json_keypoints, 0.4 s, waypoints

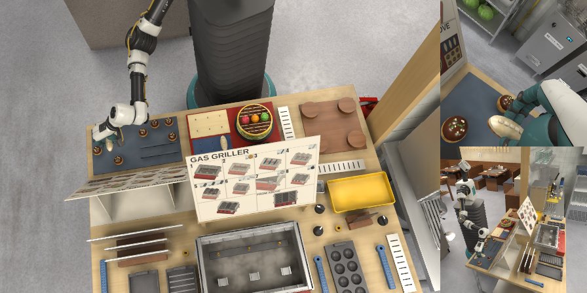R 338 -711 70, 0 -1 -100, -26 -97 1, 21, tips 15 27 125, 24 63 126, 6 64 125, -10 41 59, -21 40 54. Base. Camera 1089 -520 1538, -35 13 -93, 41 91 -2
{"arm": {"points": [337.9, -710.3, 190.1, 343.5, -691.5, 70.0, 332.8, -731.3, 70.3], "thumb": [14.6, 26.9, 124.6], "index": [23.9, 62.6, 125.7], "middle": [6.0, 63.7, 124.8], "ring": [-9.8, 40.6, 59.2], "little": [-21.4, 40.3, 54.0]}, "base": [0.0, 0.0, 0.000]}

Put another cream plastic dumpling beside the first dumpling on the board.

{"arm": {"points": [341.9, -703.6, 190.1, 345.5, -691.4, 70.0, 338.6, -717.3, 70.2], "thumb": [16.6, 42.6, 120.8], "index": [22.3, 53.4, 123.7], "middle": [6.2, 57.8, 122.9], "ring": [-9.8, 41.6, 56.2], "little": [-21.4, 41.3, 52.0]}, "base": [0.1, 0.1, 0.000]}
